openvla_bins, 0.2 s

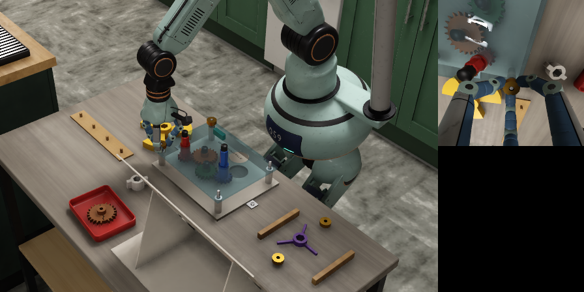R -149 -6 1679, -1 78 63, -92 23 -31, 21, tips 0 -18 145, 17 9 145, -16 8 145. Base. Camera 1115, 2 -78 -63

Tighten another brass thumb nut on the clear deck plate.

128 127 128 127 199 185 10 128 128 128 128 128 128 128 128 128 128 128 128
